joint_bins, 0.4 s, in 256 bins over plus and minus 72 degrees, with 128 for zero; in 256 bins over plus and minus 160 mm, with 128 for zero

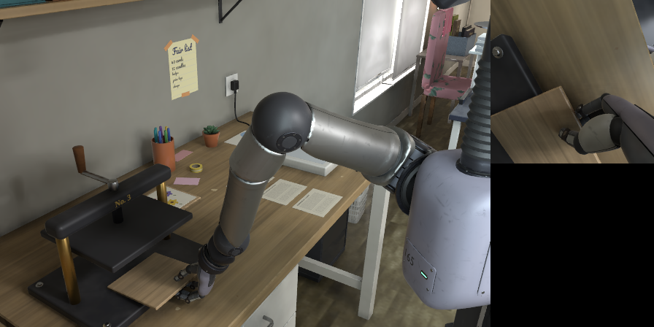R joints 122 -12 -18 117 -4 21 -137, 490 -296 905, 80 -51 -33, -28 18 -94, 1, tips 14 38 103, 19 52 107, 2 52 106, -10 54 103. Torso joints 827. Camera 497 522 1564, -17 -89 -43, -98 19 -1

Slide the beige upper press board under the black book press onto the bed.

127 134 130 123 123 120 128 0 128 127 129 128 128 128 128 128 128 128 127 127 128
